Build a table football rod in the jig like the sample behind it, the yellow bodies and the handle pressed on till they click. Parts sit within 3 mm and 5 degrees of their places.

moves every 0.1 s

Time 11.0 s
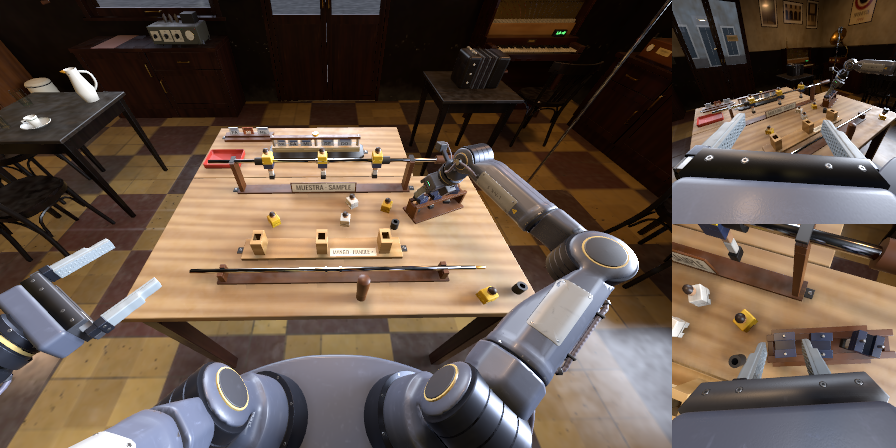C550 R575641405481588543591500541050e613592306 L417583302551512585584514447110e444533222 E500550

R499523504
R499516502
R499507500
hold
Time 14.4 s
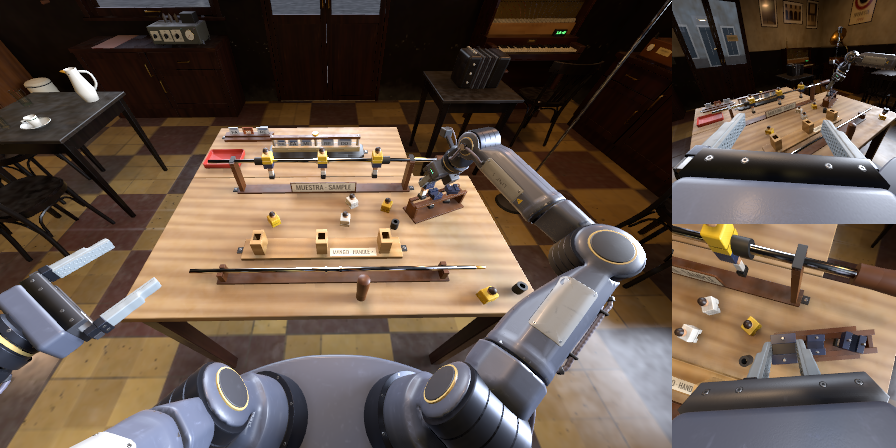C550 R574628404482588544593500537033e611586306 L417583302551512585584514447110e444534222 E500550

R462484487500503500500
R452494484500503501500
R449500483501504501500
R448500483501504501500e488490506
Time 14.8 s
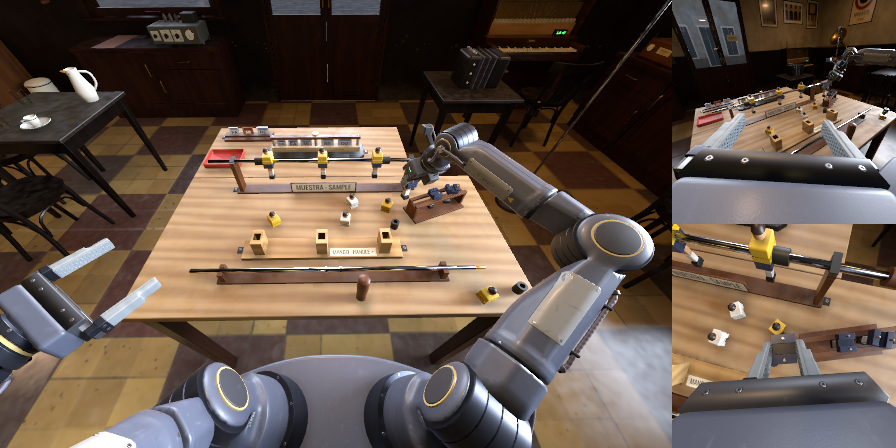C550 R555624399484588545595501532033e607579306 L417583302551512585584514447110e445534222 E500550

R449499483501504501500e485491509
R449499483500504501500
R449500483500504501500
R448500483501504501500
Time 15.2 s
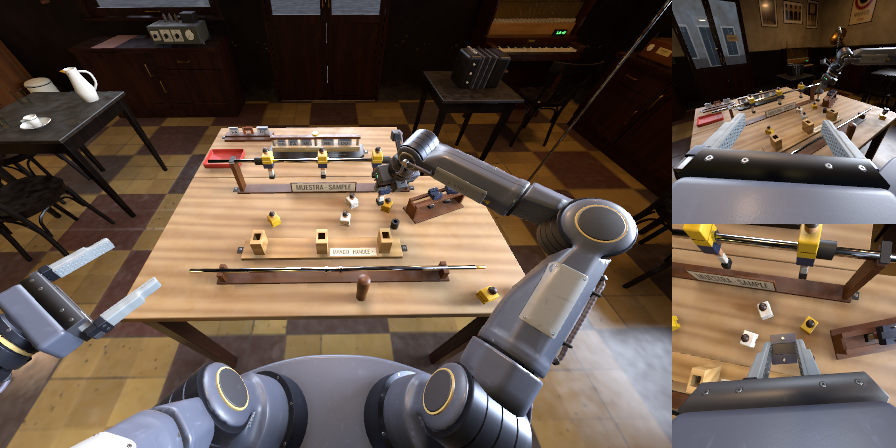C550 R534624392486587547596502527033e599575311 L417583302551512585584514447110e445534222 E500550

R449499483501504502500
R448499482501504501500e472494516
R449500482500504501500
R449500483501504501500
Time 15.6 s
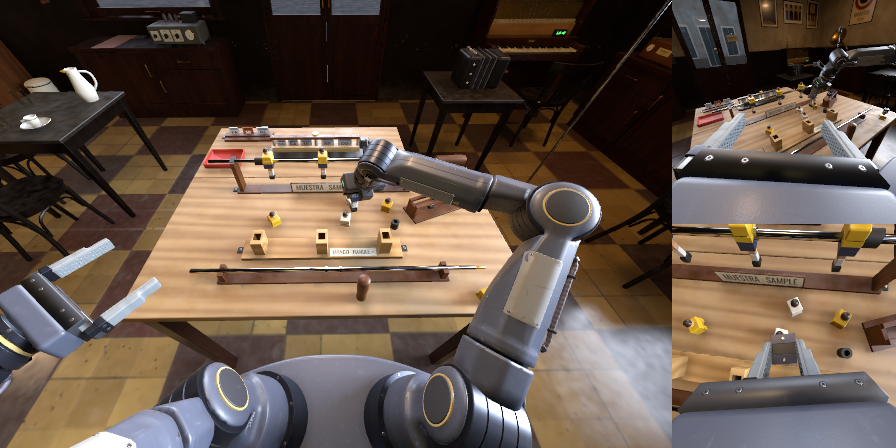C550 R512625385487587548598503521033e587572317 L417583302551512585584514447110e445533222 E500550

R449500483501504501500
R450499483501503501500
R450499483501503501500e460501514
R450500483501504502500
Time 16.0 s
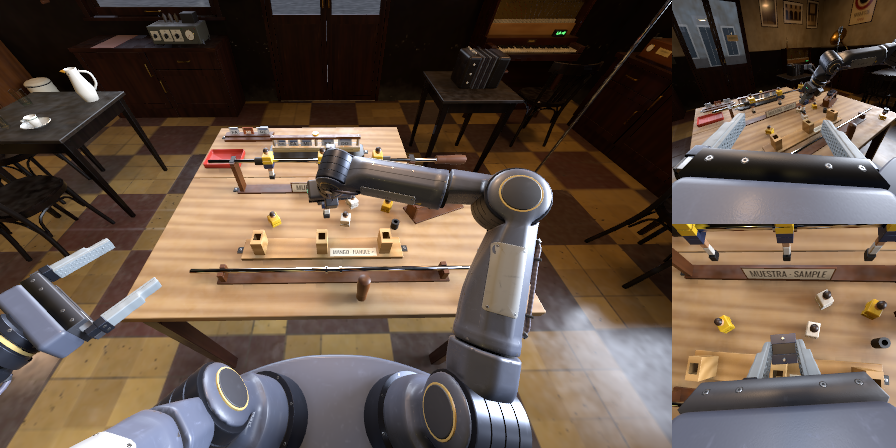C550 R490625379489586550599504516033e571570323 L417583302551512585584514447110e445534222 E500550

R449500483501504502500
R449499482501504501500
R450499483501504501500
R449499483501504501500
